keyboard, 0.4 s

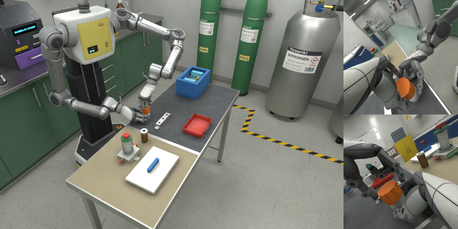R -162 909 1201, 82 42 39, 43 0 -90, 41, tips 14 20 134, 26 77 136, 7 77 135, -11 47 60. L -160 850 1205, 0 100 0, 48 0 88, 43, tips 12 -10 134, 16 -91 136, 7 -47 80, -11 -44 71. Base. Camera 937, 0 60 80, 100 0 0

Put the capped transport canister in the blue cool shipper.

R> x15 L> f1 w1 x4 thumb 0 -3 0 index 0 4 0
